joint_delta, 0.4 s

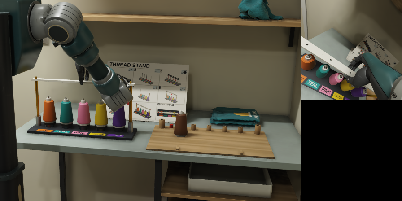R joints 32 22 -34 116 16 -99 40, 530 -69 234, 0 1 -100, 100 1 0, 20, tips 15 28 124, 24 63 125, 7 63 125, -10 42 56, -22 42 51. Torso joints 833. Base. Camera -1100 -611 602, 96 14 -26, 15 -99 2

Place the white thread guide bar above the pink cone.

R505499502501503493499507t500497500i500504500m500504500r500499501l500500500 B500500500
